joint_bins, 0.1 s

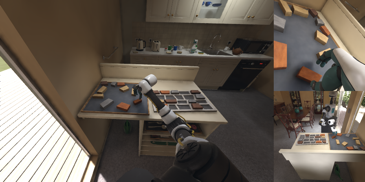R joints 24 40 102 36 -85 15, 524 -429 964, 0 3 -100, 99 -12 0, 46, tips 15 16 125, 24 78 125, 7 77 125, -10 40 66, -21 39 60. Torso joints 348. Base. Head -38 36. Camera 78 -59 1463, 62 -49 -61, -61 -79 2

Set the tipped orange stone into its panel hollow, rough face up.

128 129 128 129 129 125 122 128 128 128 128 128 128 128 128 128 128 128 128 128 128 128 128 128 128 128 128 128
